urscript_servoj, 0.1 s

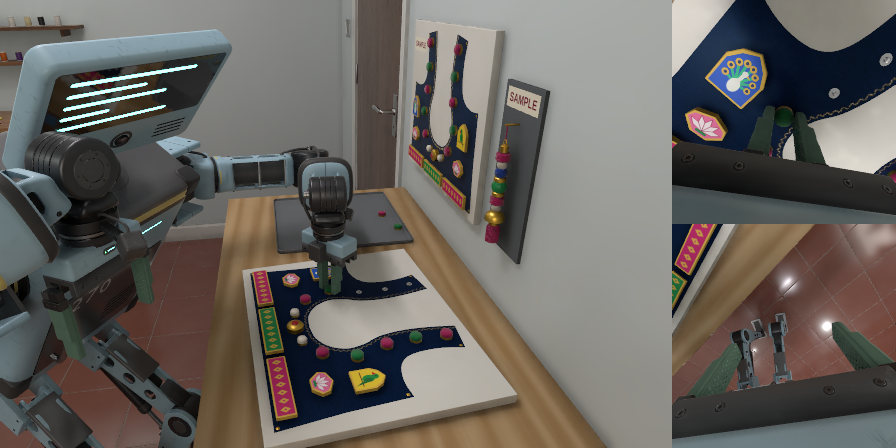R joints 151 52 -76 126 -56 107 -99, 358 -213 219, 0 0 -100, 0 -100 0, 110. L joints 119 47 -77 113 -91 99 -45, 485 215 38, 0 0 -100, 94 -34 0, 24. Torso joints 282. Base. Camera 811 -576 590, -33 84 -43, 93 36 -1
servoj([2.6276, 0.9027, -1.3319, 2.1933, -0.9773, 1.8608, -1.7275]) # right
rq_move(0) # right
servoj([2.0691, 0.8284, -1.3445, 1.9748, -1.5830, 1.7353, -0.7840]) # left
rq_move(200) # left
set_torso([0.282])
set_base([0.000, 0.000, 0.0000])

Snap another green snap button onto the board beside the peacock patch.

servoj([2.6268, 0.9029, -1.3324, 2.1935, -0.9781, 1.8603, -1.7277]) # right
servoj([2.0726, 0.8275, -1.3426, 1.9725, -1.5784, 1.7390, -0.7851]) # left
rq_move(180) # left
